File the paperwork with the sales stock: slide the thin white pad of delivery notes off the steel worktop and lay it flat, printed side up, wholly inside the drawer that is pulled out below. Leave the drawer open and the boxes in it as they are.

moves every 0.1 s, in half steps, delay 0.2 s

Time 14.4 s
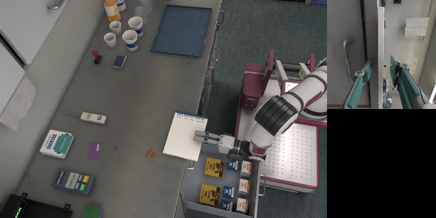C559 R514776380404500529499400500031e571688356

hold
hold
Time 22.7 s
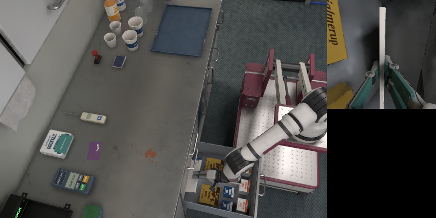C559 R511911381416550522451414513009e557792359

R504508501
R500508500
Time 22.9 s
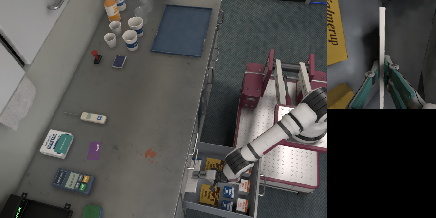C559 R511912381416550522452413513009e558794359

R502494500500500500500
R502492500
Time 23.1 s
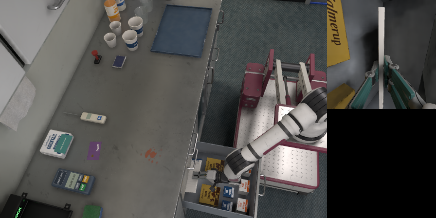C559 R511913381416549523453413513009e558794359

hold
R500496502500500500500
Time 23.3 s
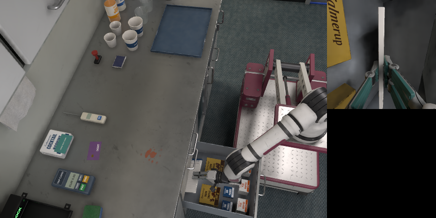C559 R512913381416549522453413513009e559795359

hold
hold
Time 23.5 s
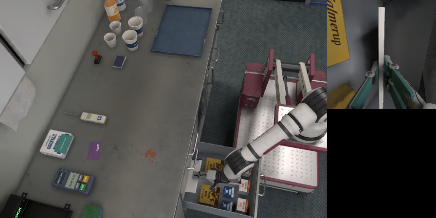C559 R511913381416550522452413513009e558794359

R500496500500500500519
hold
hold
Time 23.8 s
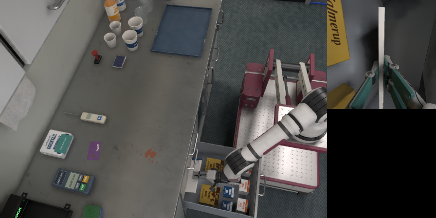C559 R511913381416550522452413513009e558794359

hold
R502500502498500498510
